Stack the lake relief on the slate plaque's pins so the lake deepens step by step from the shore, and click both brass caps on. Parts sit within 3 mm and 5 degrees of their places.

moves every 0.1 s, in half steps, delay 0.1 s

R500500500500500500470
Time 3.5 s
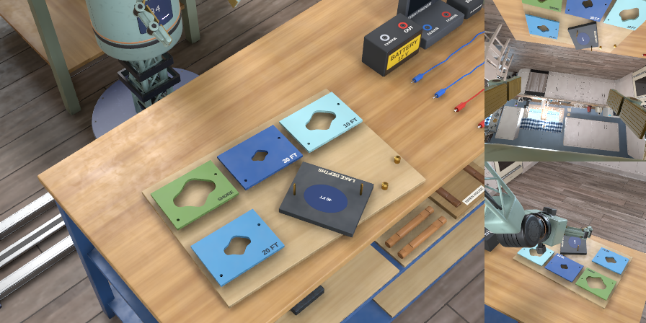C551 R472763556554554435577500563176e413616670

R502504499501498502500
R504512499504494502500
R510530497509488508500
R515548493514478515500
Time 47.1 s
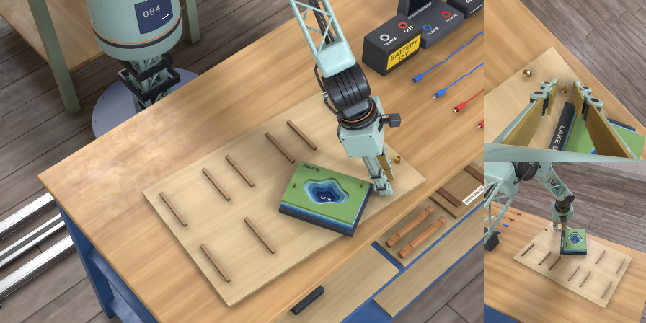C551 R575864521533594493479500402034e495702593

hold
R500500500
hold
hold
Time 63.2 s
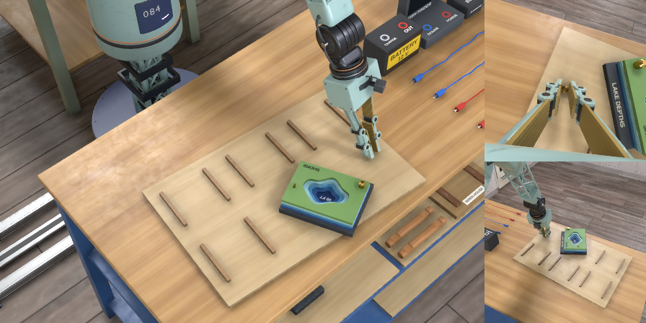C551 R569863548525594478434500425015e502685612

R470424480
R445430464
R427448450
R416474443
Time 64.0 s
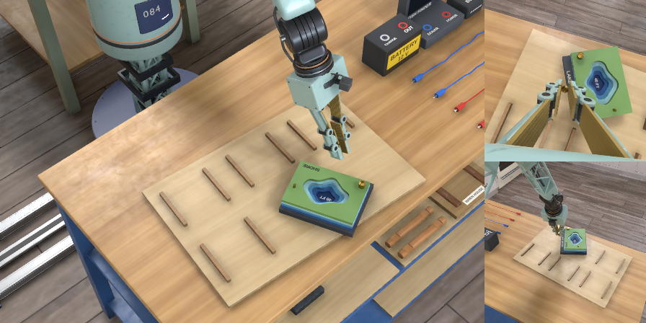C551 R545846532526594478433501425015e481672607

R412500444
R417502447
R425502451
R446500466
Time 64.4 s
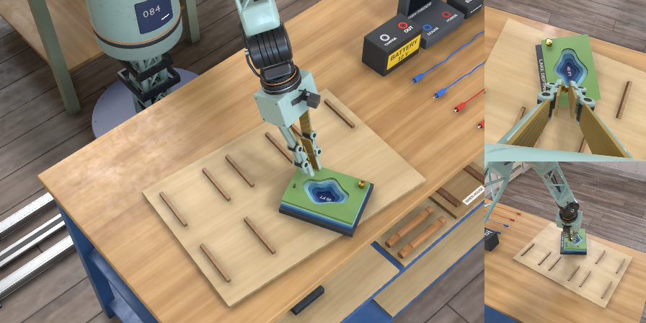C551 R526846520526594478433501425015e469671599

R468500481
R488500494
hold
hold
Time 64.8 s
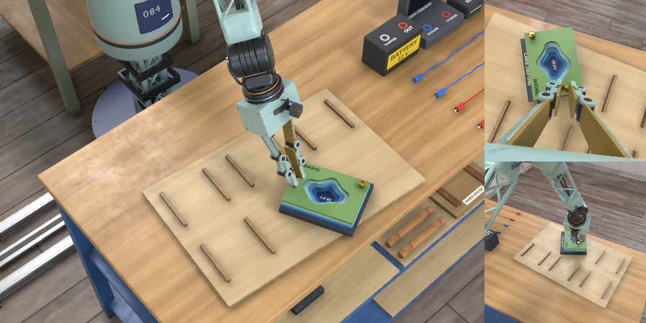C551 R518846515526594478433500425015e464672596

hold
R499508498
R500514497
R502516499
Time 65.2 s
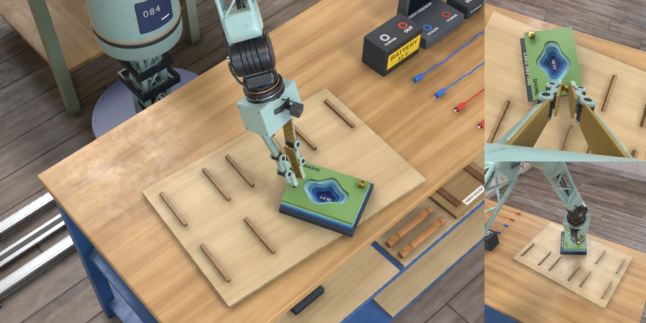C551 R518847515525594477433500426015e464672596

R500512500
R500512500
R500514500
R500512500
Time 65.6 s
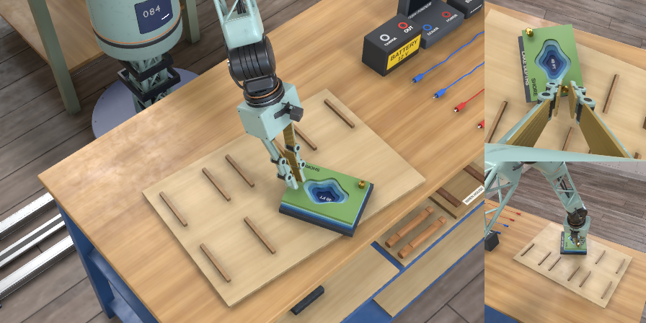C551 R518850515525594477433500426015e465674595

R500508500
hold
hold
R500502500500500500510
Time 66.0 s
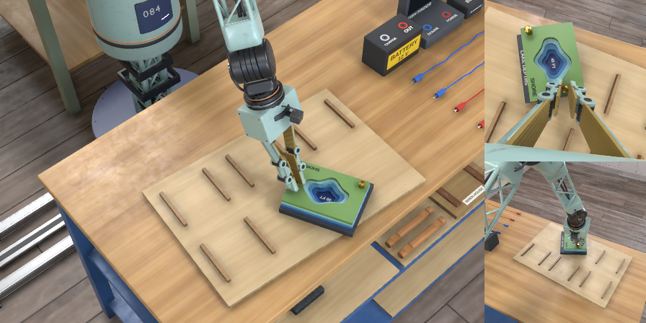C551 R519851515525594477433500426015e465675594

R500502500500500500508
hold
hold
R500496500
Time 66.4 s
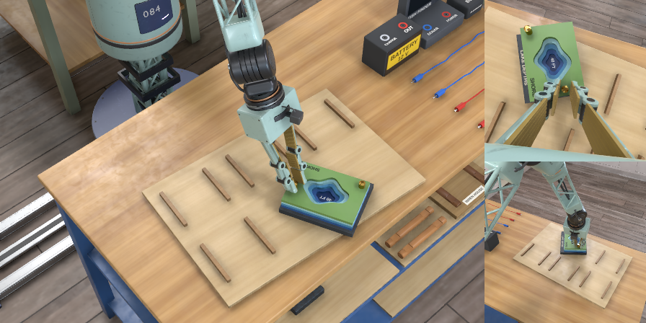C551 R519852515525594477433500426023e466675594

R503488498
R506480495
R508478494
R507482492
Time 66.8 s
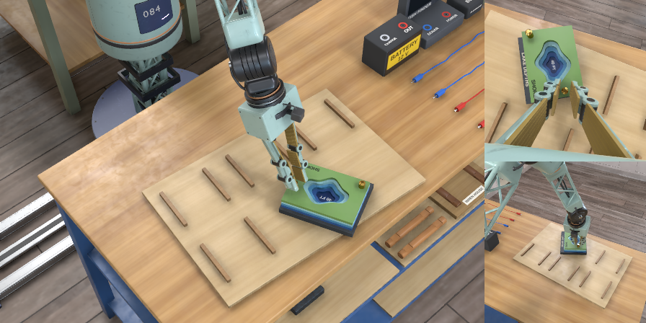C551 R519849514525594477433500426023e465674595

hold
R502498499
hold
hold
R500500500500500500477
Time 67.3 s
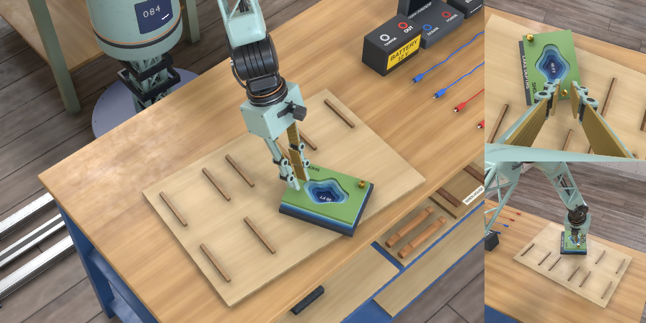C551 R520847513525594477433500426023e465673595

hold
hold
hold
hold
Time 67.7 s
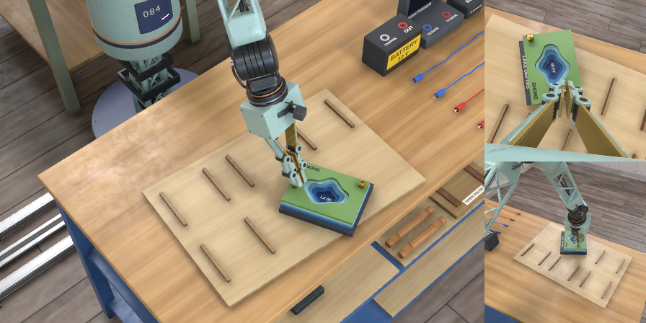C551 R520847513525594477433500426000e465673596

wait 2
R500504500
R500510500
R500518500
R500524500
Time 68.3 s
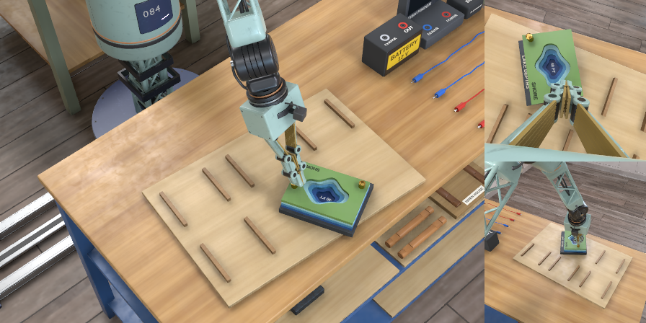C551 R520848513525594477433500426000e465674595

R500532500
R500538500
R500540500
R500538500
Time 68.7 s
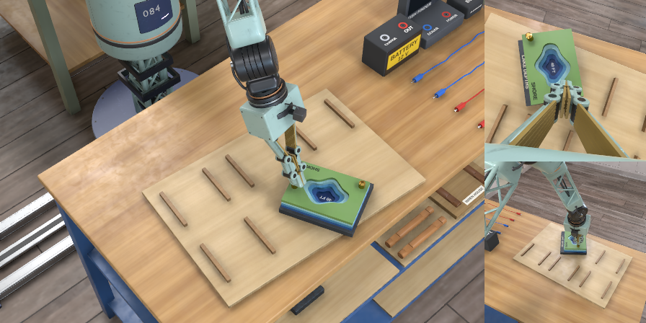C551 R520848514526594477433500426000e466674595

R500528500
R500516500
R500506500
R500496500
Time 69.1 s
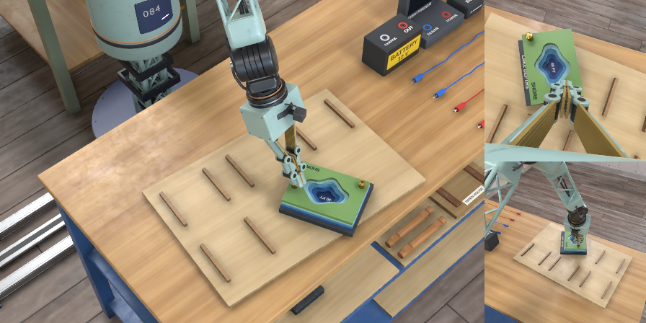C551 R520848514526594477433500426000e466674595

R498494501
hold
R500498500
hold
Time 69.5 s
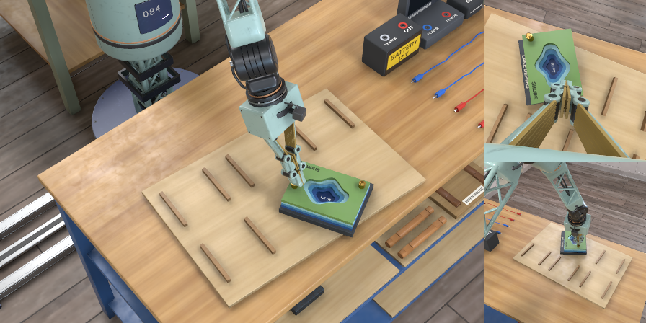C551 R520847514525594477433500426000e465673595

R500500500500500500523
hold
hold
hold
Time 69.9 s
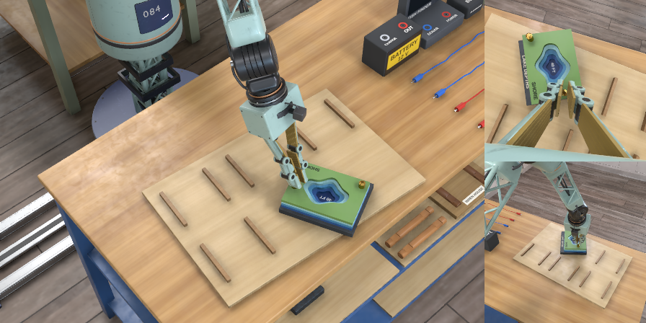C551 R520847514525594477433500426018e465673595

hold
R497508502
R492518506
R492520506
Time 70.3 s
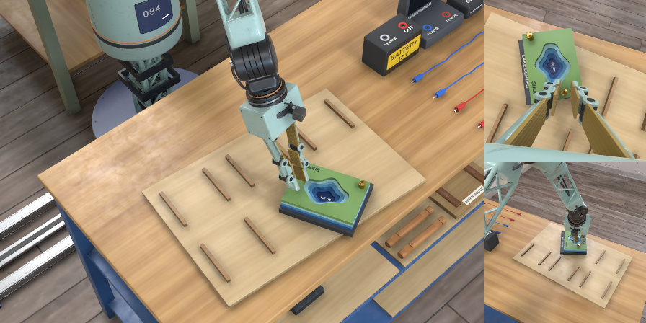C551 R520848514525594477433500426023e465674595

R494514505
hold
hold
hold
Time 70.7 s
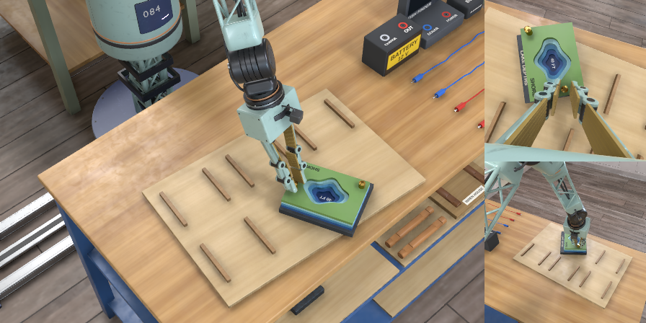C551 R518851515525594477433500426023e465675594

R500500500500500500486
hold
hold
R500500500
hold
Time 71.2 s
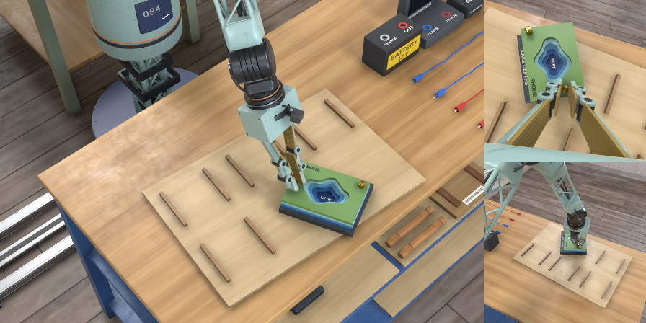C551 R519851515525594477433500426015e465675594

R500498500
R500496500
hold
hold
R500500500
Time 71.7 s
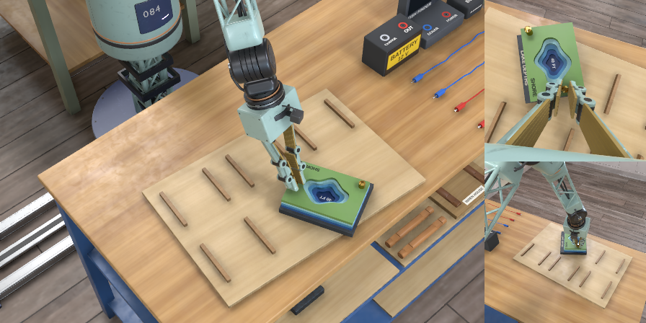C551 R519851515525594477433500426015e465675594

hold
hold
hold
R500500500500500500525
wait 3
